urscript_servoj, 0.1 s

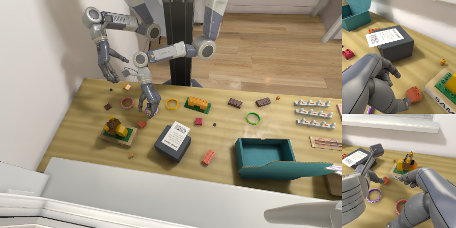R joints 80 -12 -38 129 40 -101 -11, 352 -203 951, 6 57 -82, 99 -10 0, 96, tips 15 -12 123, 21 106 124, 4 106 125, -13 107 122, -28 104 102. L joints -33 26 -32 69 -36 -86 136, 496 -82 829, 51 -29 -81, -50 -87 0, 29, tips 15 -17 124, 15 -77 125, 7 -44 74, -10 -40 66, -22 -39 60. Torso joints 617. Base. Camera 869 148 1521, -48 -14 -87, -16 98 -7
servoj([1.3943, -0.2100, -0.6637, 2.2589, 0.7047, -1.7590, -0.1844]) # right
rq_move(0) # right
set_thumb([0.015, -0.012, 0.123]) # right
set_index([0.021, 0.106, 0.124]) # right
set_middle([0.004, 0.106, 0.125]) # right
set_ring([-0.013, 0.107, 0.122]) # right
set_little([-0.028, 0.104, 0.102]) # right
servoj([-0.5694, 0.4617, -0.5585, 1.1974, -0.6316, -1.5077, 2.3659]) # left
rq_move(179) # left
set_thumb([0.015, -0.017, 0.124]) # left
set_index([0.015, -0.077, 0.125]) # left
set_middle([0.007, -0.044, 0.074]) # left
set_ring([-0.010, -0.040, 0.066]) # left
set_little([-0.022, -0.039, 0.060]) # left
set_torso([0.617])
set_base([0.000, 0.000, 0.0000])

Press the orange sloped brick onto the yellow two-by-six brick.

servoj([1.3946, -0.2107, -0.6630, 2.2595, 0.7054, -1.7599, -0.1850]) # right
servoj([-0.5845, 0.4935, -0.5496, 1.1556, -0.6144, -1.5073, 2.3775]) # left
set_middle([0.007, -0.044, 0.073]) # left
set_little([-0.021, -0.040, 0.060]) # left
set_base([0.000, 0.000, -0.0001])
